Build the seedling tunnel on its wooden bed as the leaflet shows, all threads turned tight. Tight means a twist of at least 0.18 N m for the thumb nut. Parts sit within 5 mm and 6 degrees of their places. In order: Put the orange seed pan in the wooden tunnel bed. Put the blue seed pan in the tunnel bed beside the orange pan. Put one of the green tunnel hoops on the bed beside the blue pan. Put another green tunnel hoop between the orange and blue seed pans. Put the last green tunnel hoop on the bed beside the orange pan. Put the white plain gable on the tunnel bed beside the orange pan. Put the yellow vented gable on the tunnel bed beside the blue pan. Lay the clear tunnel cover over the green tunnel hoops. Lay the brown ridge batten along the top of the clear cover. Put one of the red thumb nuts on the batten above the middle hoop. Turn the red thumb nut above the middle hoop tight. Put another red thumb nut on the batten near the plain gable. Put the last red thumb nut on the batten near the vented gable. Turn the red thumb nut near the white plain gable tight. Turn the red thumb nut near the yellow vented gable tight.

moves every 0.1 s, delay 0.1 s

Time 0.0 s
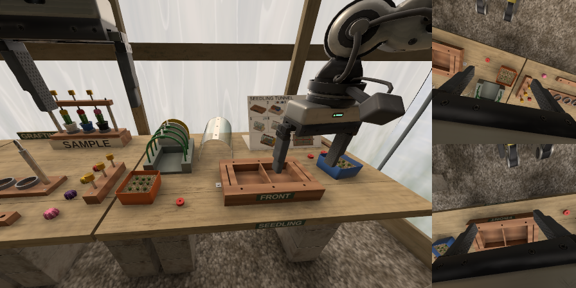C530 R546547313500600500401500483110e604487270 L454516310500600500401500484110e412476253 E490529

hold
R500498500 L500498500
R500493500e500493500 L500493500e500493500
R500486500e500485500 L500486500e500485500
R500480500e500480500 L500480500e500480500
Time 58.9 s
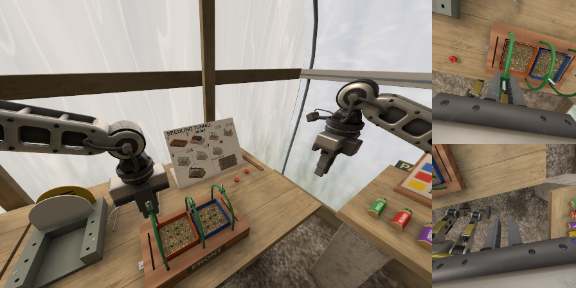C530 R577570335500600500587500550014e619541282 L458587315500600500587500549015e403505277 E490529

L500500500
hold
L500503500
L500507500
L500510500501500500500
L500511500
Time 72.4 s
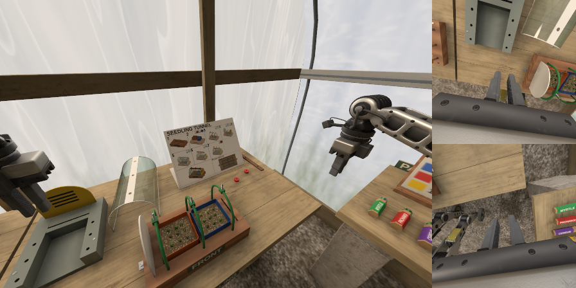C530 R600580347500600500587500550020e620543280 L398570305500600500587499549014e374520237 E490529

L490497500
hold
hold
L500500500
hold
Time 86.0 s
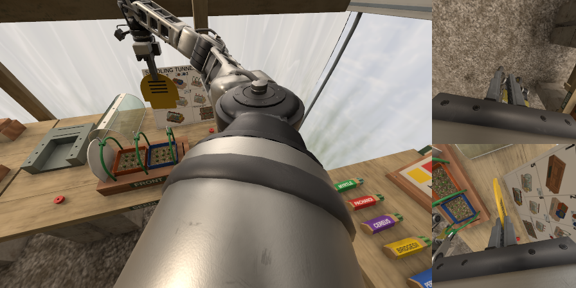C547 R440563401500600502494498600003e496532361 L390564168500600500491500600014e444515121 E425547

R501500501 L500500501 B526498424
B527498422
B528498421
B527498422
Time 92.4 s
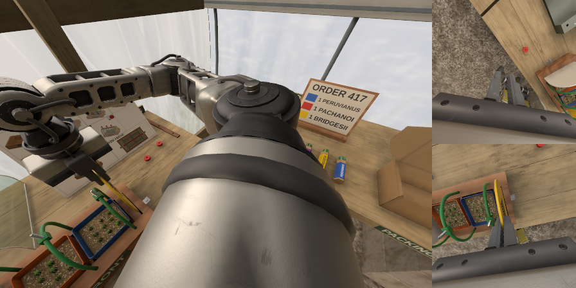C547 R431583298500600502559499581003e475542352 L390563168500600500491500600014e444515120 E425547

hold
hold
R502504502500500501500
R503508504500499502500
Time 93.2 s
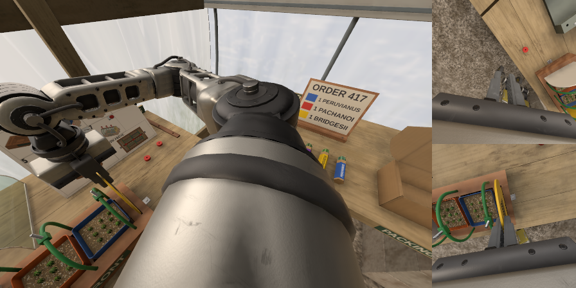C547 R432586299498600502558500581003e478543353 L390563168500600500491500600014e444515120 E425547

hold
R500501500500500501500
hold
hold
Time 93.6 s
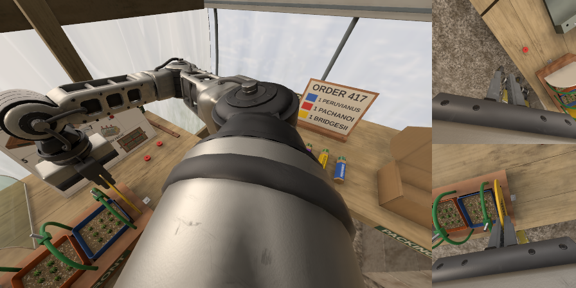C547 R432588299498600502558500581003e478544353 L390564168500600500491500600014e444515120 E425547

R500504500
R500509500
R501514500
R501516500
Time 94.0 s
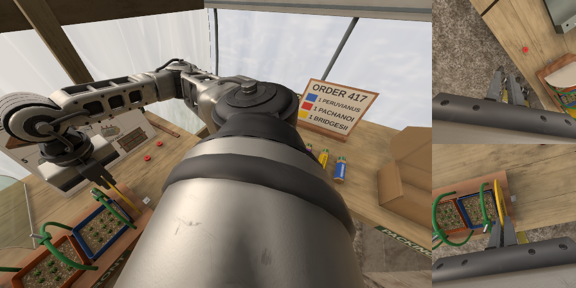C547 R432590299497600502558500581003e478545353 L390564168500600500491500600014e444515120 E425547

R500515500
R500511500
R500506499
hold
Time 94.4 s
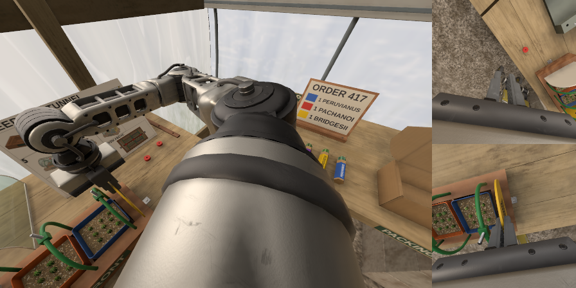C547 R432596299497600502558500581003e480547353 L390564168500600500491500600014e444515120 E425547

hold
hold
R501500500500500499511
hold
hold
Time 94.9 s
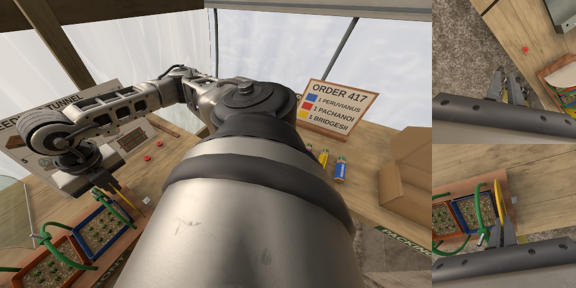C547 R432597299497600502558500581008e479548353 L390564168500600500491500600014e444515120 E425547

hold
R499496500 L499502504501499500500
R500490500 L496504510502498500500
R500484500 L492508520505496501500
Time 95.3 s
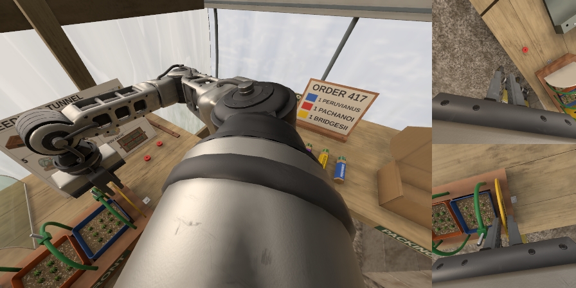C547 R432596299498600502558500581014e479547353 L390564169500600500491500600014e444515121 E425547

R500479501 L487512533508492501500
R501478507 L483516542510490502500
R502479517 L480518547511489502500
R503479528499501500500 L480518548511489503532e479496520
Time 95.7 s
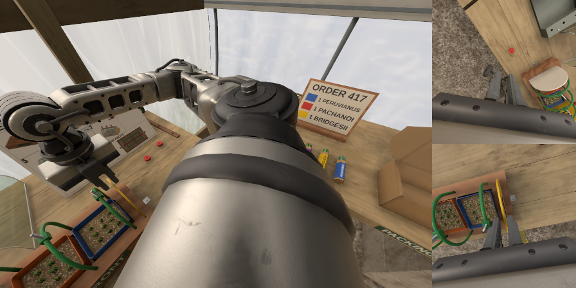C547 R432588300498600502558500581014e479544354 L385569182498599511481489598014e438514126 E425547

R505477538 L480517549511489504500
R506477544499500499500 L479517549512488504500
R506479545 L479518548512488504500
R506480546 L478518548511488505500
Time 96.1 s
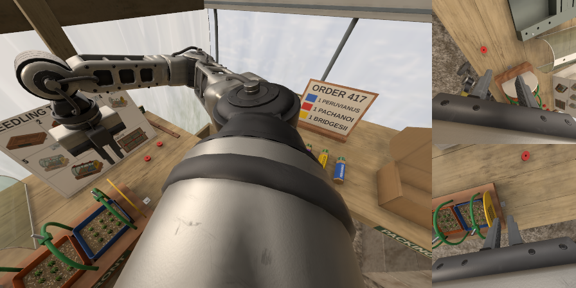C547 R434577318498600501559501581014e493538360 L374578205489596528464470588046e426515137 E425547

R507480547500500499500 L478518548511488506500
R506481545 L479517548511489507500
R505483542500500499500 L478517548510489507500e483504531
R505486535 L478517547510488507500e483503536
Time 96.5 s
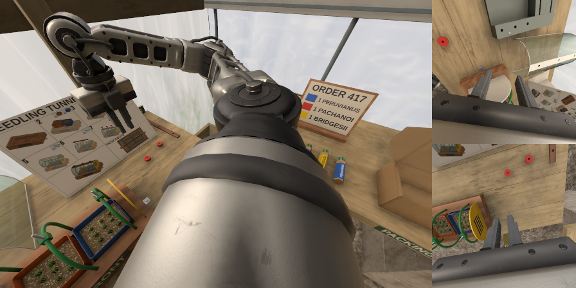C547 R437569338499600500558500581014e503534362 L365586226476589539453454575046e418517150 E425547

R503491524 L478517547510488507500
R502495513 L478516545509489508500
L479515543508490508500
L483513535507491506500
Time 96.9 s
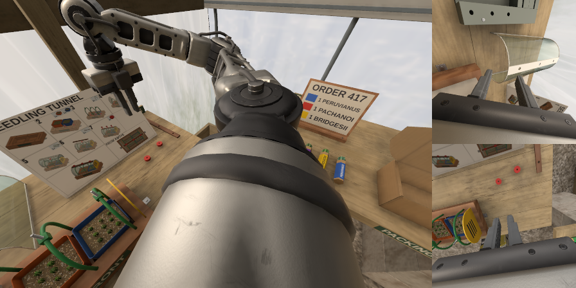C547 R438565346500600500558500581014e505533363 L357592244462581545447441561046e413519163 E425547

L488509524505494505500
L493504513502496503500
L497501505
L499499501500500501500
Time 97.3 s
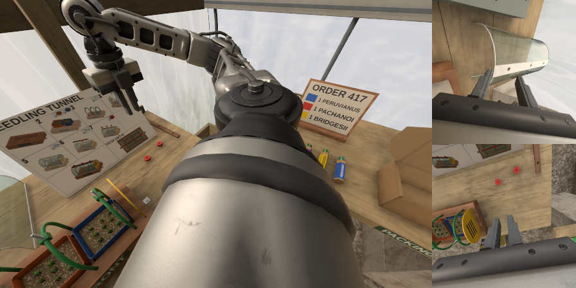C547 R438565347500600500558500581014e505533363 L352597255452575546446434552046e410524173 E425547

hold
L500500499
hold
E506500
E527500
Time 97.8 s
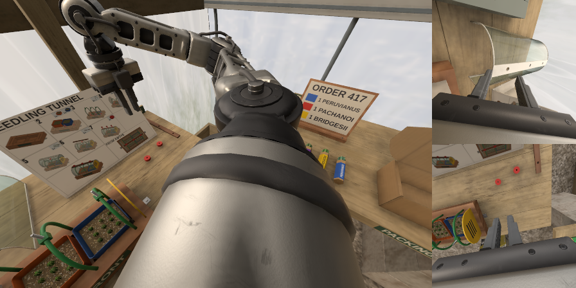C547 R438565347500600500558500581014e505533363 L352596255451574546446433551046e410524174 E425547

E558500
E591500
E620500
E640500
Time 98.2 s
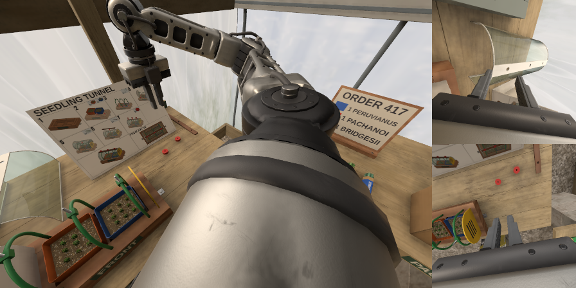C547 R462565357500600500573500568014e530533359 L359596284461574555458433561046e400524193 E437547

E648500
E645500
E630500
E604500
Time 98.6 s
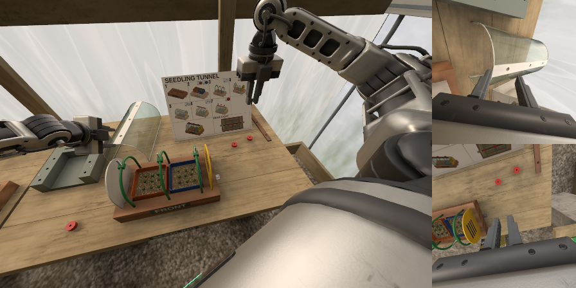C547 R540565357500600500599500513014e597533319 L414596357500574567501433574046e395524258 E472547

E570500
hold
hold
hold
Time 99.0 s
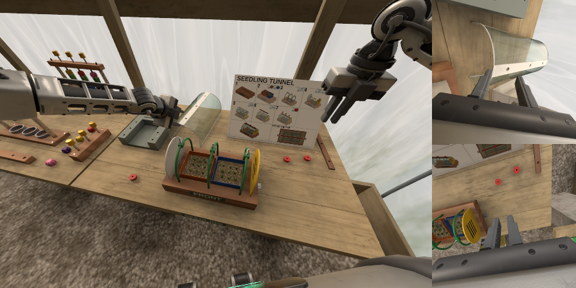C547 R582565334500600500597500476014e621533279 L464596380524574562528433569046e411524295 E493547

hold
hold
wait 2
L501500501497499501500
L502500503495499502508
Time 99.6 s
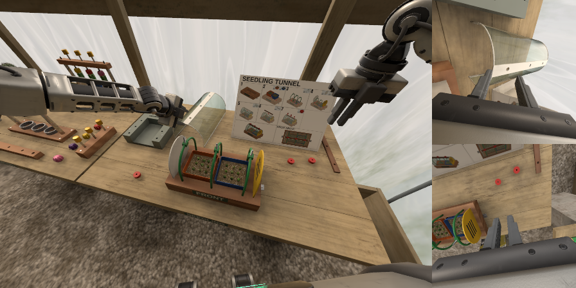C547 R583565333500600500597500475014e622533277 L467596381525574562529433568046e412524297 E494547

L502499503494500502500e511496505
L502500502494500502500
R500500500 L502499501496500501500
hold
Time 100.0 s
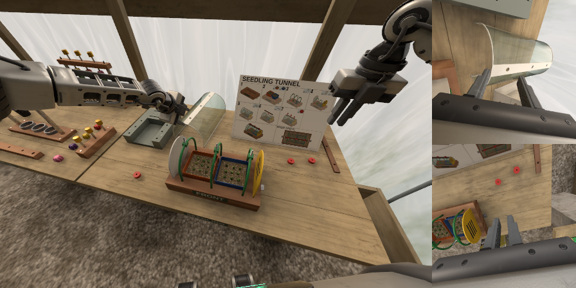C547 R583565333500600500597500475014e622533277 L468596382523580556530440574054e416523299 E494547

hold
hold
L500505501
L500510502500500501500
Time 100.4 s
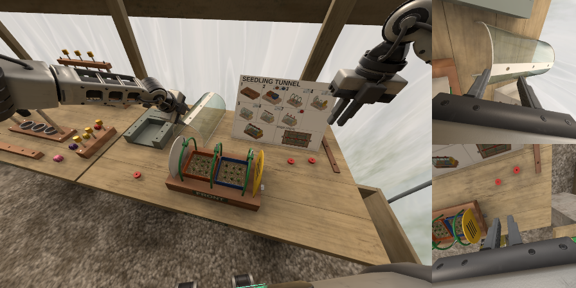C547 R583565333500600500597500475014e622533277 L468596382523581554530441575054e416523299 E494547

L501514504
L502515505
L503515507
L503513508
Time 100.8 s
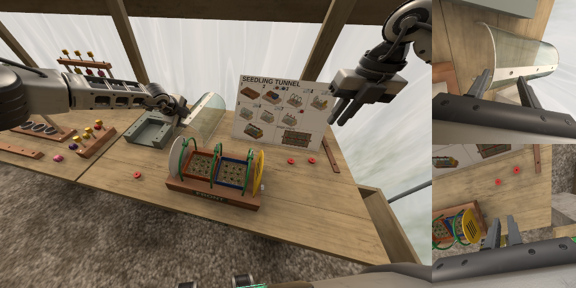C547 R583565333500600500597500475014e622533277 L469602384522581554531441575054e420528301 E494547

L503510507
L502508506
L502504505503500499500
L502501505507500498500
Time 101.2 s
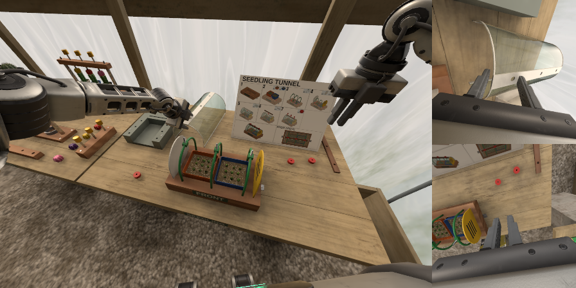C547 R583565333500600500597500475014e622533277 L470607387522581555531441575054e422532302 E494547

L503499508511500496500
L504499510513501494484e493512497
L504499508512501494500e489517495
L502499505509500496500e491516496
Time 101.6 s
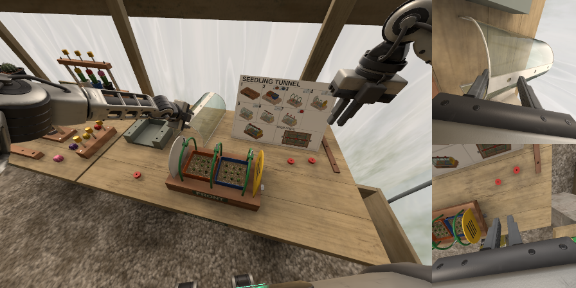C547 R583565333500600500597500475014e622534277 L471607390527571565528430565050e421534301 E494547

L501500502504500499497e496509498
Le499504500
L500499501
L500500500500500500464
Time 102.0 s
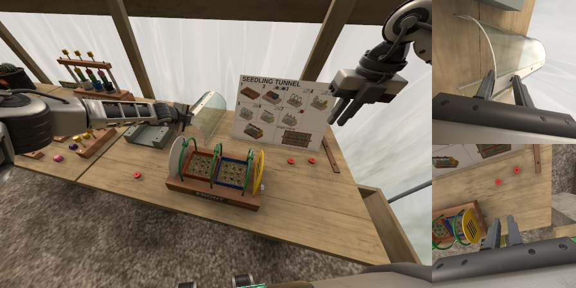C547 R583565333500600500597500475014e622533277 L472606391529564571525423559036e418538300 E494547

hold
L499506497
L500500499498500501500
L501494500499500501500
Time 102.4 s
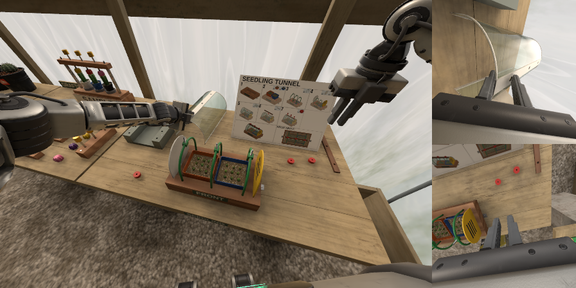C547 R583565333500600500597500475014e622533277 L472604393530561573524421556031e417540300 E494547

L503485503500499500500
L504477504502499499500
L504472505503500499500
L504472506503500499500
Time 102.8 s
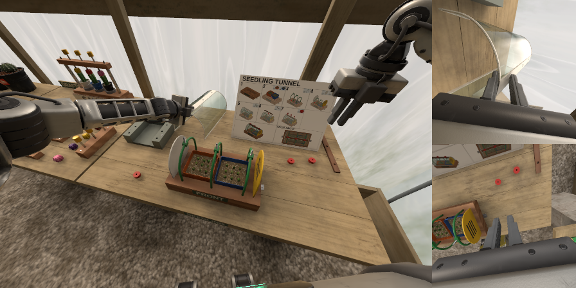C547 R583565333500600500597500475014e622533277 L473595395532554578521416550020e415540299 E494547

L505470507504500499500e497498498
L505472506504500498500
L503479505503500499500
L502486503501500500500
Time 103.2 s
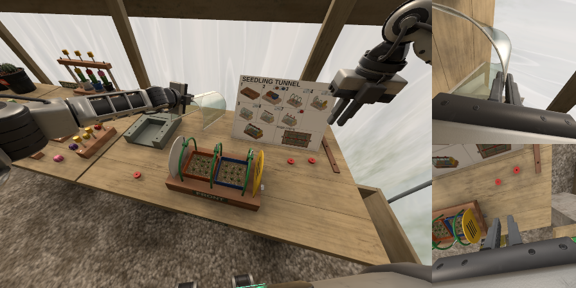C547 R583565333500600500597500475014e622534277 L475581399534544583517410540005e413541297 E494547

L501494501
hold
L501498499500500500500
hold
